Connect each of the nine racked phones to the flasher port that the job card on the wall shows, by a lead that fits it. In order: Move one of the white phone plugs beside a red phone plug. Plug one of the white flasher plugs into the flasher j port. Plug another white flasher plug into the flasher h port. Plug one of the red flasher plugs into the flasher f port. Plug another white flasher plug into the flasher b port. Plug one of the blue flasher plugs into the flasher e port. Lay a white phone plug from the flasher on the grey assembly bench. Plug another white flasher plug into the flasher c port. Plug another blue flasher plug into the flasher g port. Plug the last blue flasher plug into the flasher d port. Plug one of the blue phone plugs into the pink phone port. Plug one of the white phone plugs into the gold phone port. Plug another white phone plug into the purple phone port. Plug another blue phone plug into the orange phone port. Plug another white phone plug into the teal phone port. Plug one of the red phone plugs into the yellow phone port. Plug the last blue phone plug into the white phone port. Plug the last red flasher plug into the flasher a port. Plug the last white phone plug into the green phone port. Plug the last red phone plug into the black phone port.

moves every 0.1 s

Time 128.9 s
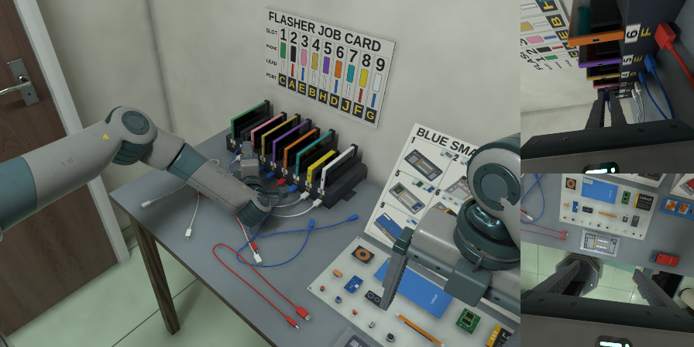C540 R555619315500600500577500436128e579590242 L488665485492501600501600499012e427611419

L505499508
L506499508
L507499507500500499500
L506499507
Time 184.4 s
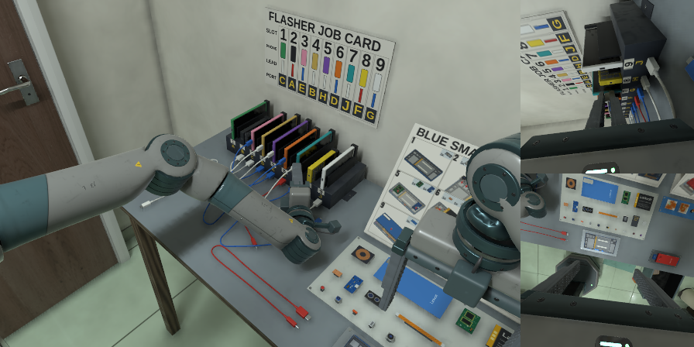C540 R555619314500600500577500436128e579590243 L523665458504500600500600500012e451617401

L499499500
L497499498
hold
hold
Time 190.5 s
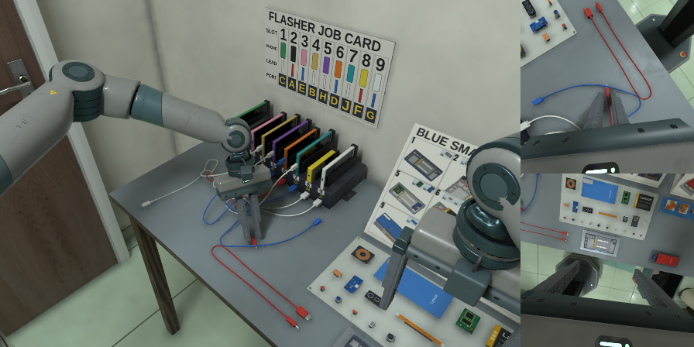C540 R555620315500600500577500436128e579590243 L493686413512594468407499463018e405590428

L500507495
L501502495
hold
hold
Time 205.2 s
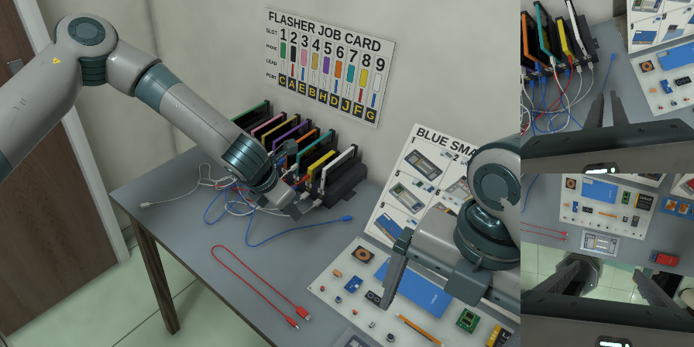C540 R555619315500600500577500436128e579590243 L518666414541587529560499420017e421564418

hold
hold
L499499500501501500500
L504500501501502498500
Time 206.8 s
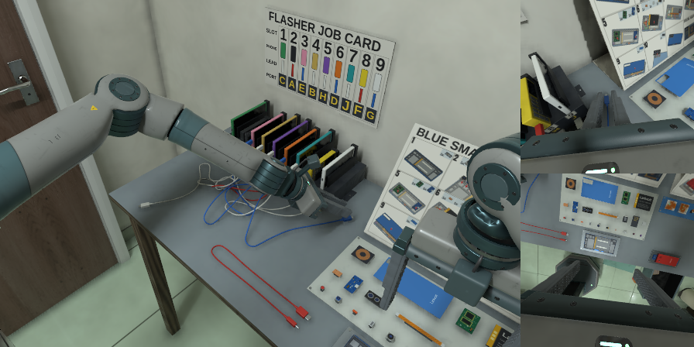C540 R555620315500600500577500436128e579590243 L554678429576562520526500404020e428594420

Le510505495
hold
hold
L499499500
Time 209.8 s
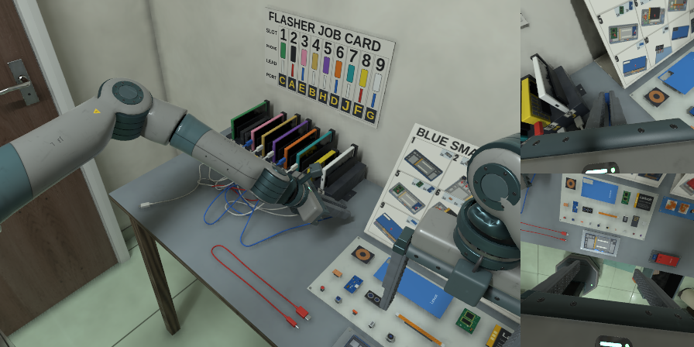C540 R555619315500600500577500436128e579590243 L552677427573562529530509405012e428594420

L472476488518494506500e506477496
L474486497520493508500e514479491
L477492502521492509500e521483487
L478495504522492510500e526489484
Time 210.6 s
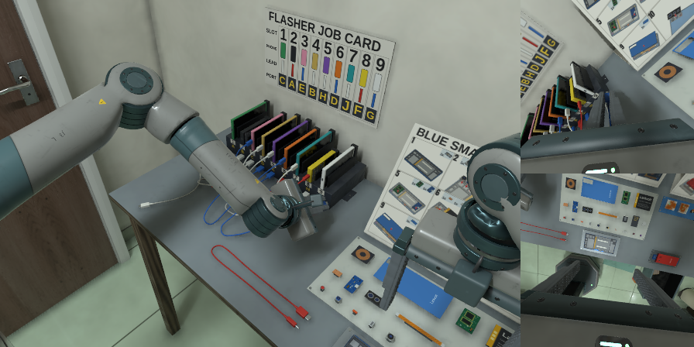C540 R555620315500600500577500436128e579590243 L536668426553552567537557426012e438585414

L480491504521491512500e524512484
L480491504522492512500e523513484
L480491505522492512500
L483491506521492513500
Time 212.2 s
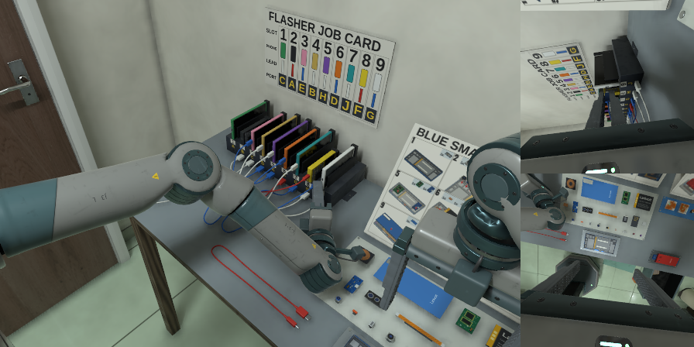C540 R555619315500600500577500436128e579589243 L535665439509500600500600500012e463612389

Le496511502
hold
L499499501e496509502
hold
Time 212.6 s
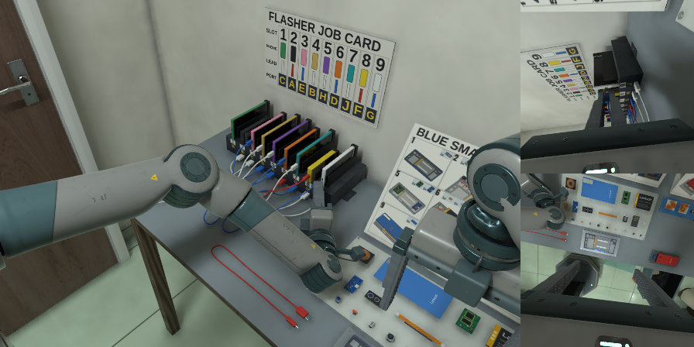C540 R555620315500600500577500436128e579590243 L535666439510500600500600500012e462615390

hold
hold
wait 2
L499499500
L500499502
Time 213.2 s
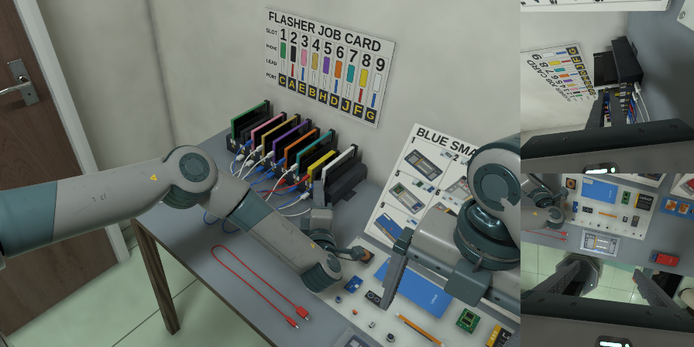C540 R555619315500600500577500436128e579590243 L535665440510500600500600500012e461616390

L503499504
L505499505
L506499506
L506498507e501510496
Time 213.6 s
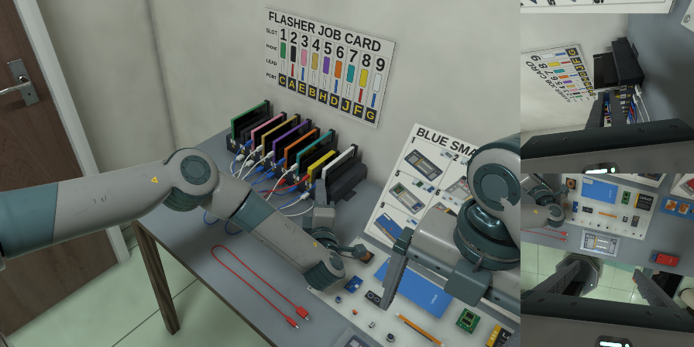C540 R555620315500600500577500436128e579590243 L537666441509500600500600500012e462617389

L506498507e500511496
L506498507e500511496
L505499507
L504499506
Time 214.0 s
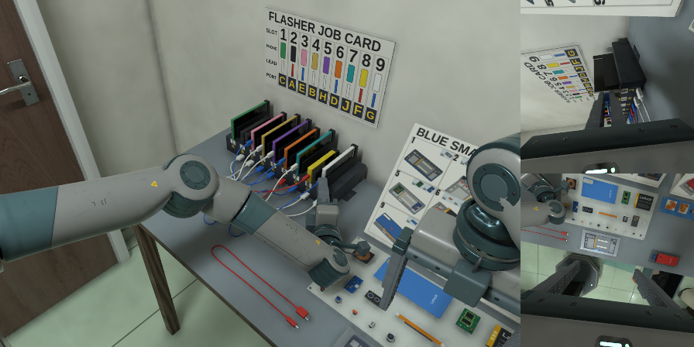C540 R555619314500600500577500436128e579589243 L539665443508500600500600500012e462620388

L504499506
hold
L502499504
L500499502
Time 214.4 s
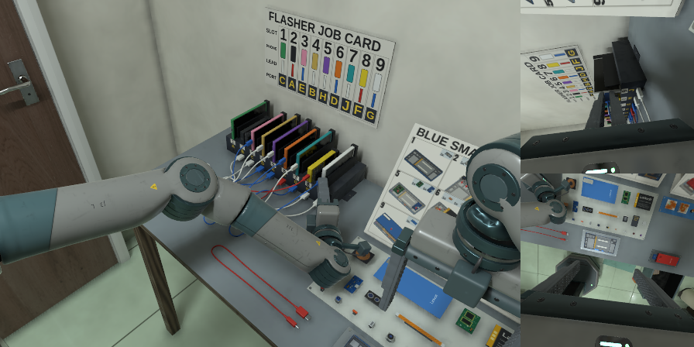C540 R555619314500600500577500436128e579590243 L539665443508500600500600500012e462620387

L498499501
L497499499
L497499499
hold
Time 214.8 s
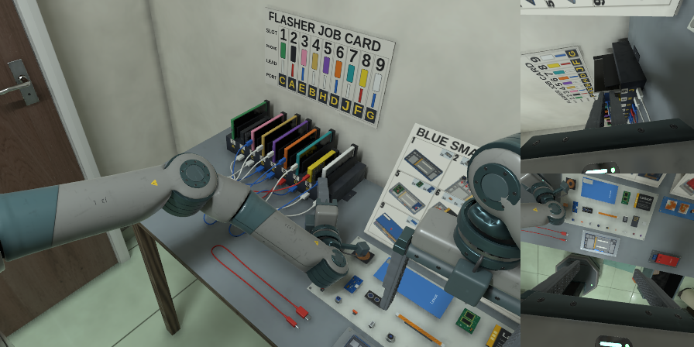C540 R555620315500600500577500436128e579589243 L539665443509500600500600500012e461619389

hold
hold
hold
hold
hold
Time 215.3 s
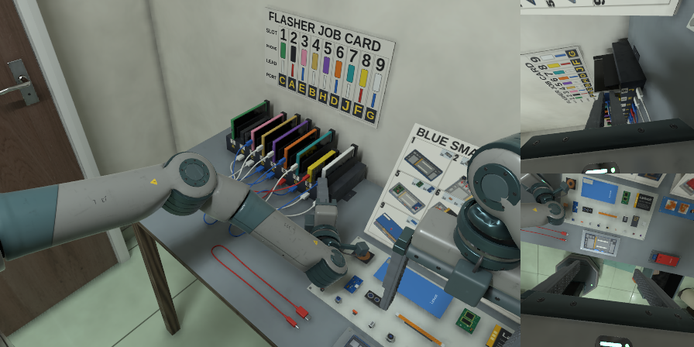C540 R555619315500600500577500436128e579589243 L538665442510500600500600500012e461619389

L498499499500500500514
L498499499500500500509
hold
hold
L498498499
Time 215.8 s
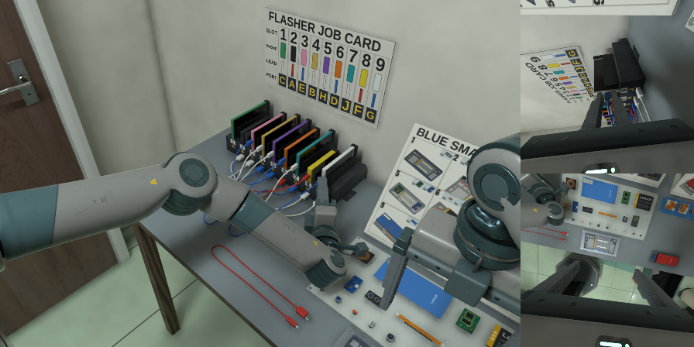C540 R555619315500600500577500436128e579589243 L538666442510500600500600500021e461619389

L498498494
L497497487499501499500
L496497476497503498500
L494496469494506496500
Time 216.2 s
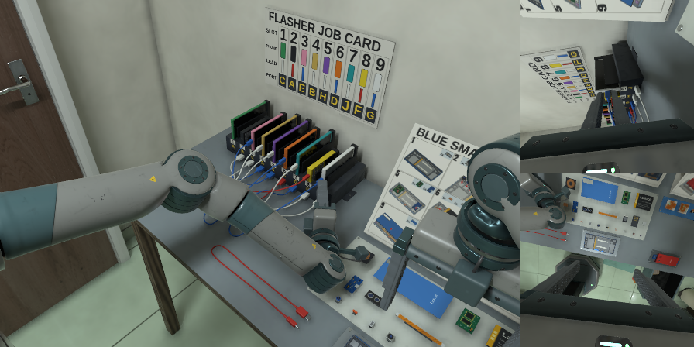C540 R555620315500600500577500436128e579589243 L538665437512502599501600498021e461618390

L493498466490509495500
L492500467487511493500
L491501468485512493500e482484524
L490502469483513493500
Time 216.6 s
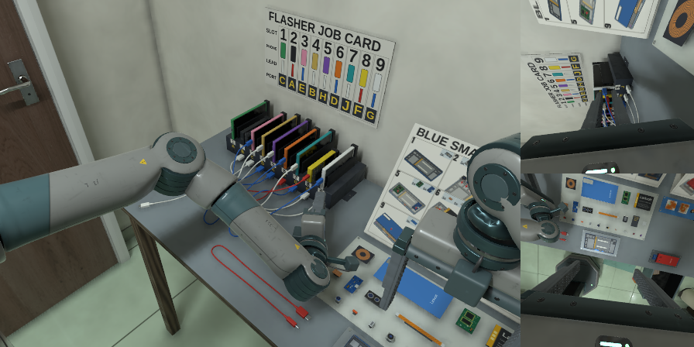C540 R555620315500600500577500436128e579589243 L535666426525515596507598482021e455613398

L491502469482514493500
L491502470482514493500
L491502470482514493500
L491502470482514493500
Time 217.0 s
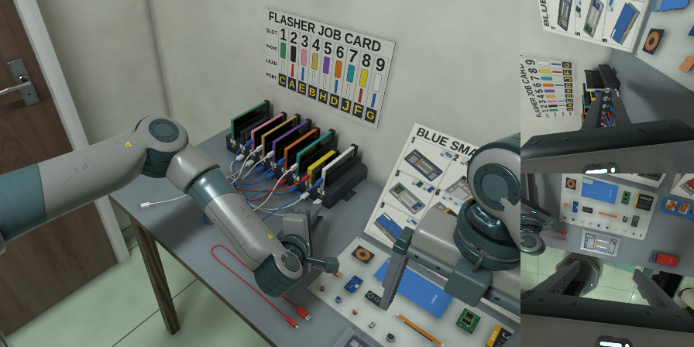C540 R555619315500600500577500436128e579590243 L533667417540530587510593463021e446609407

L491503470482515494500e471493523
L492503470482515495500
L492503470482515497500
L492503470482514499500
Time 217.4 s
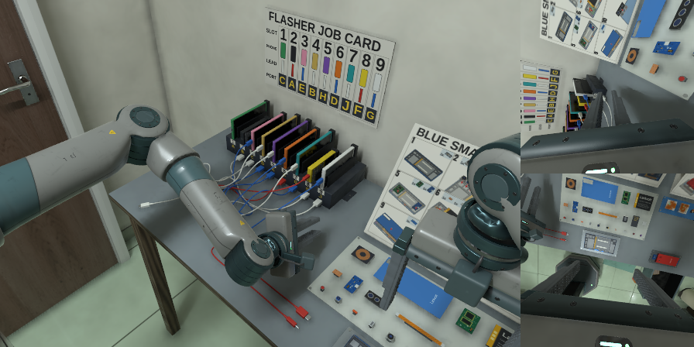C540 R555619315500600500577500436128e579590243 L530668405557545568506581441021e436607414

L491503471482515502500
L491503471482515504500
L491502471482515505500e473488515
L491502471483515506500e476485513
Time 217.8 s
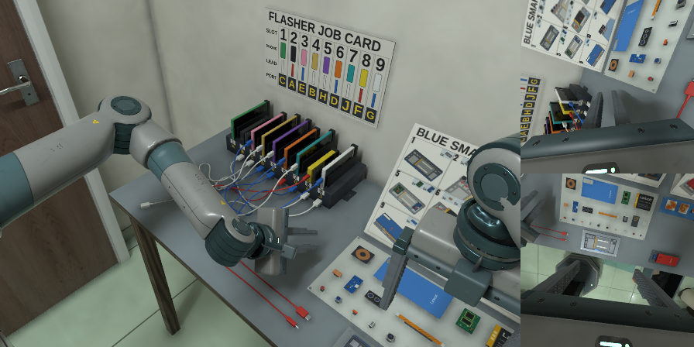C540 R555619315500600500577500436128e579590243 L528669397564558550494569428021e427604420

L492502471483516506500e476486512
L491503471483516507500e477486511
L491503471482516507500e478486510
L491503471482515507500e482484508
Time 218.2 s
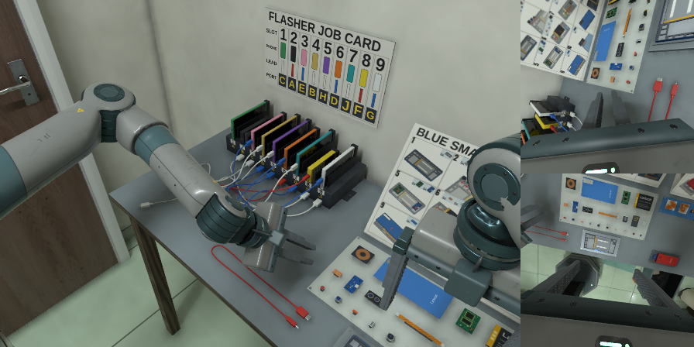C540 R555619315500600500577500436128e579590242 L525671386566572522473550418021e419599424

L492505471483515508500e487485506
Re500501503 L492506472484516508500e492484503
L492508472485516510500
L491509472485516510503
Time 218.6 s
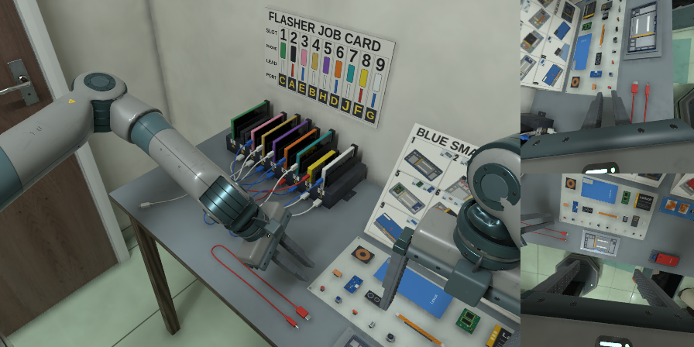C540 R555619315500600500577500436128e579590243 L523673376559580496453530417021e416594425

L491511473486516512500
L492512473487516512500
L493513474489516512500
L493513476490515512500
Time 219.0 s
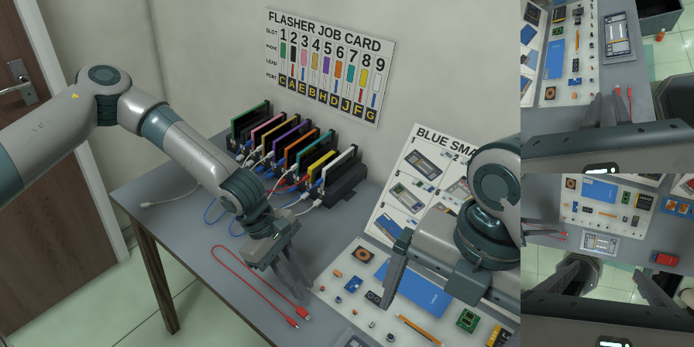C540 R555620315500600500577500436128e579590243 L521678367545586474436511424024e420589423

L494510481492512510500
L495506486494508507500
L496503491496505504500
L497501495
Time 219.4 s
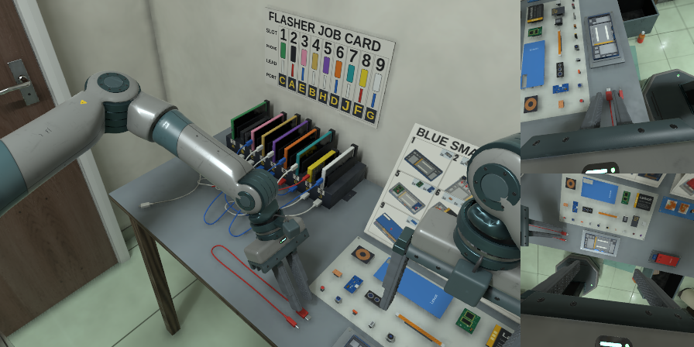C540 R555620315500600500577500436128e579590243 L520680363535587465429501430024e424592422

hold
hold
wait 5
L498504499
L498509499
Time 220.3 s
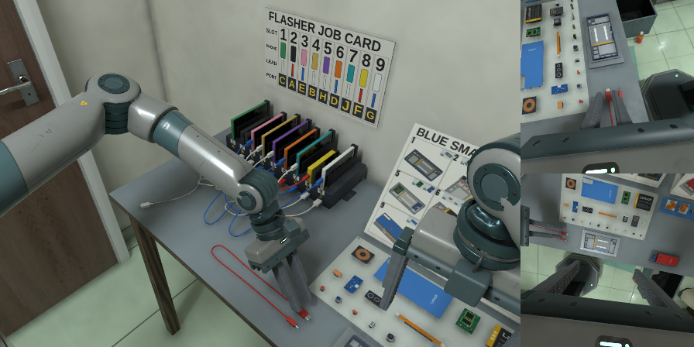C540 R555619315500600500577500436128e579590243 L519681363535587464428500431024e424593422

L498514499
L498515499
L498513499
L499509499e502506499
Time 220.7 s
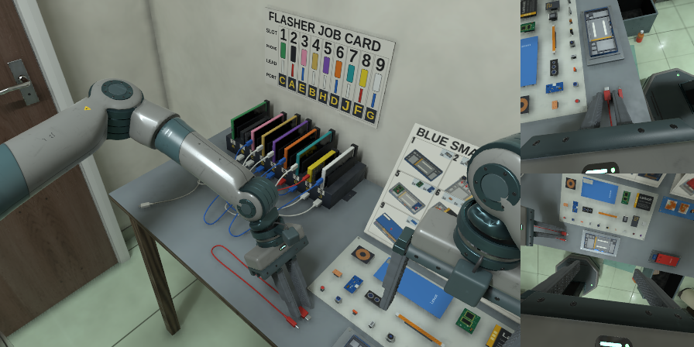C540 R555620315500600500577500436128e579590243 L519686362534587464428500431024e424597422

Le502503499
hold
hold
L499501500500500499476
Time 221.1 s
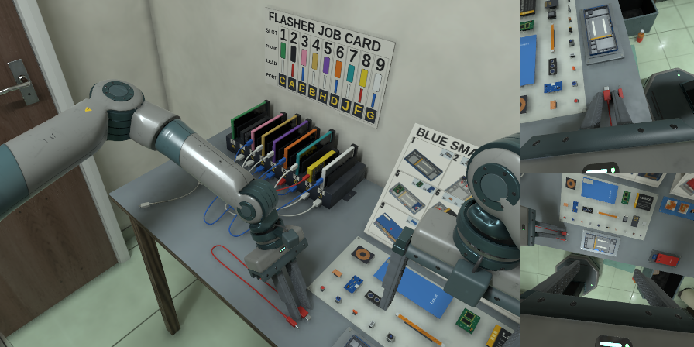C540 R555619315500600500577500436128e579590243 L519687362535587464428500431024e425597421

hold
hold
hold
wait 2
L497490502501497500500
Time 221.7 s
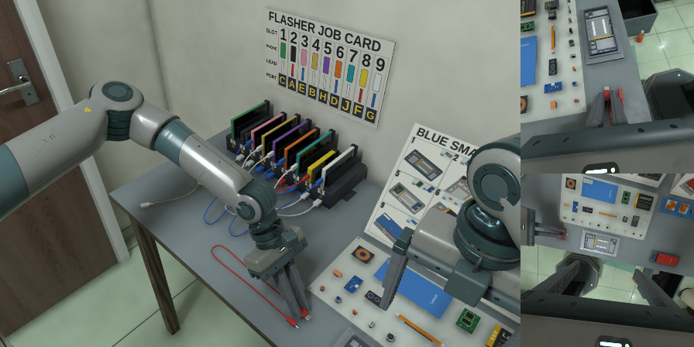C540 R555619314500600500577500436128e579590243 L519687362535586464428500431015e424597422

L495479506501494500500
L491462514500490500500e483471507
L486452522500488500500e474462509
L483446528500487500500
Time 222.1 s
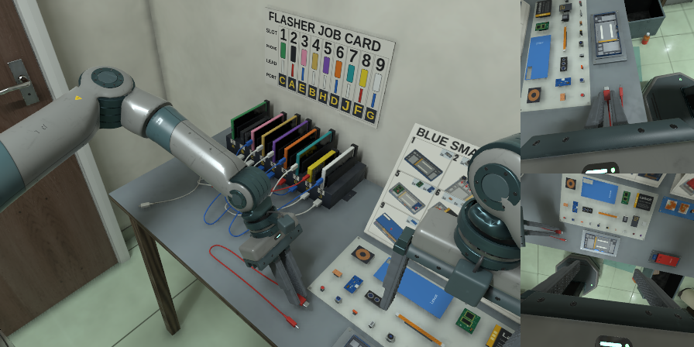C540 R555620315500600500577500436128e579590243 L518679365538587467434501425015e419588423

L481446531500486500500
L479450535500486500500
L476455539500485501500
L473462543499485500500e455478507
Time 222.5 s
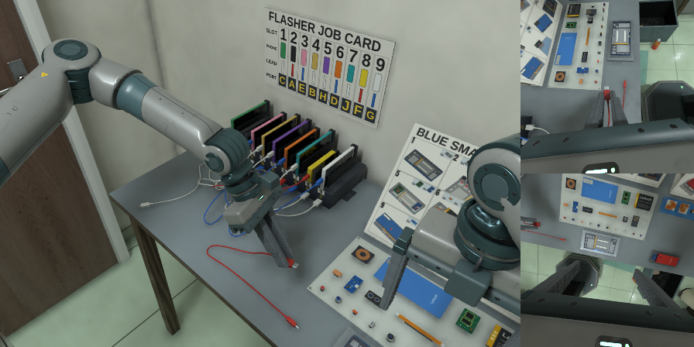C540 R555619315500600500577500436128e579590243 L510660378543587475449501414015e406577426

L471467547499485500500e452480506
L469471549500485500500
L469472550500485500500
L469472551500485501500
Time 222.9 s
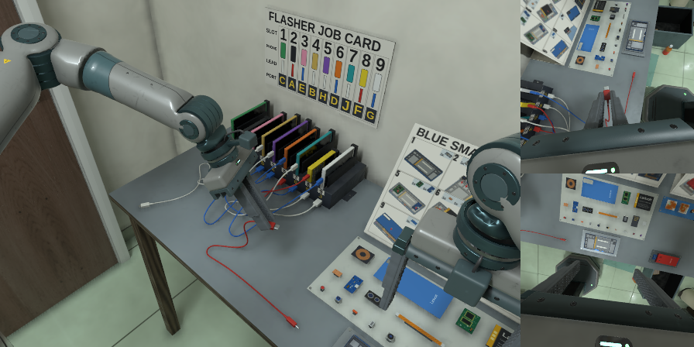C540 R555619315500600500577500436128e579590243 L501650394547586483465501406015e389570428

L469473551500485501500
L467476550500485501500e458491498
L466480549500485500500
L462489547501485500500
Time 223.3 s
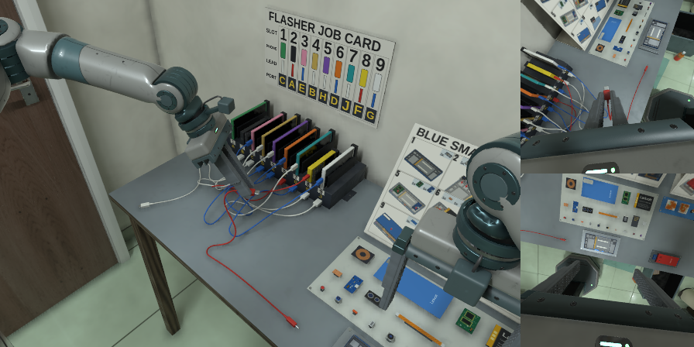C540 R555619315500600500577500436128e579590243 L490641411549587491482500402015e373568428

L459498545501485500500
L455507543501485500500e456509496
L453512542500484500500e456512495
L452516541500484500500e456512493
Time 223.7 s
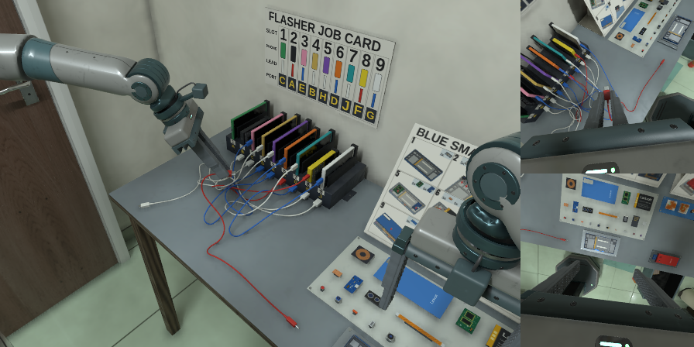C540 R555619315500600500577500436128e579590243 L476642426550586500499500400015e357570426

L452517540500484501500
L452518540500485501500
L454519541500485501500
L457523542500485500500
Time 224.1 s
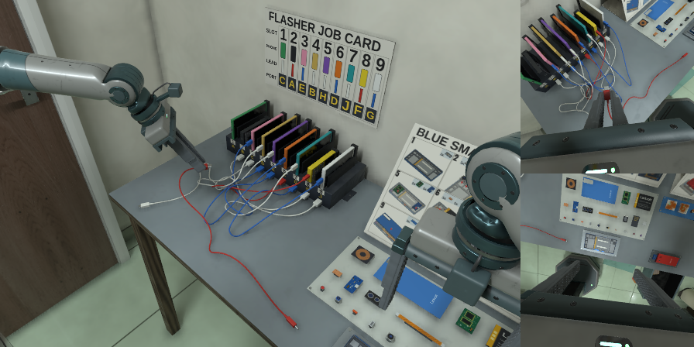C540 R555619315500600500577500436128e579590243 L460649440549587509517500402015e343576423

L461527542500485500500e475515493
L465531543501485500500
L468534543501484500500
L469536543501484500500
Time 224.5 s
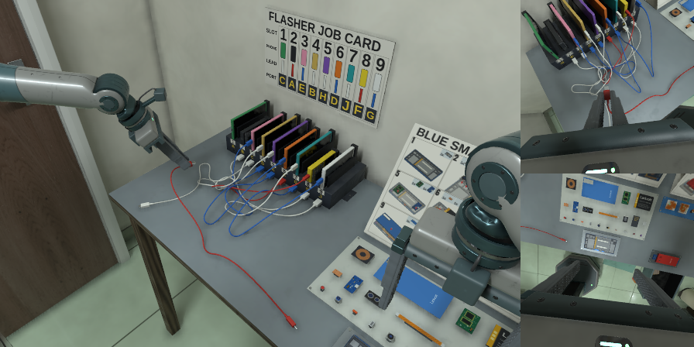C540 R555619315500600500577500436128e579590243 L447659455547587517535500406015e335582421

L471536544501484500500
L477534544501485500500
L487531543501485501500e516508508
L505525542500485501500e533503514
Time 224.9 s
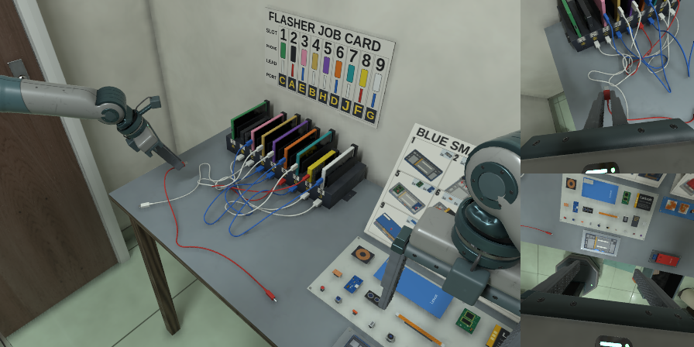C540 R555619315500600500577500436128e579590243 L439671470543587525551500414015e335587421

L521519542501484500500e547500518
L535515541501484500500e559502520
L544511540501485500500e566503519
L549510539501487500500e569506516
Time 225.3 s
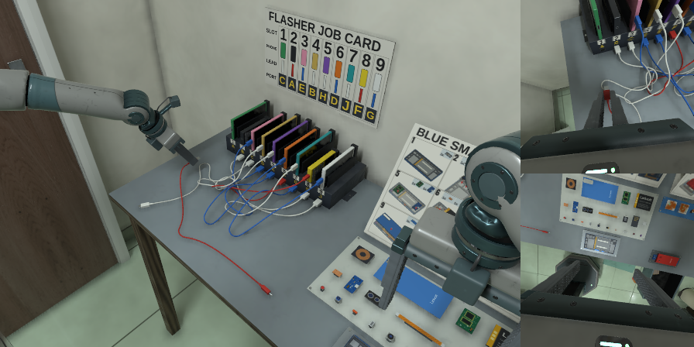C540 R555619315500600500577500436128e579590243 L448678485537587532565500424015e352587427

L551510537501490500500e572509513
L548512533e567514509
L543512528501497500500e560516505
L532510520
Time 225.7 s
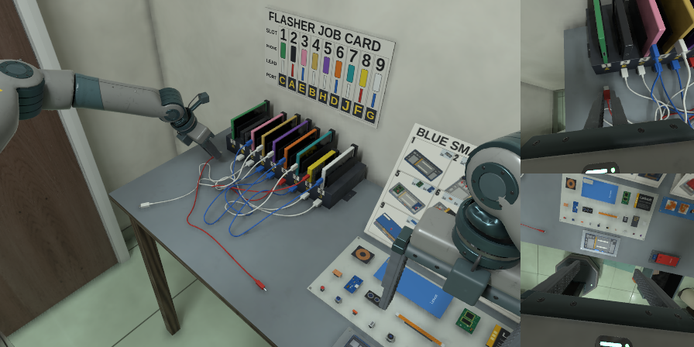C540 R555619315500600500577500436128e579590243 L462682496534587535572500430015e373591431

L520507513501499499500
L510503506
L504500503
L502500500
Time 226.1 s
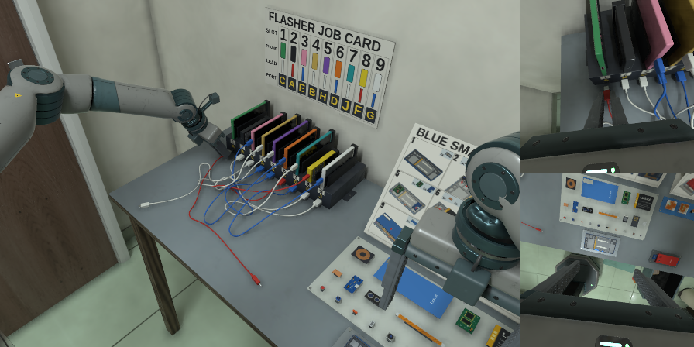C540 R555619315500600500577500436128e579590243 L469684501534587537573500431015e380593431

hold
L500500499
hold
hold
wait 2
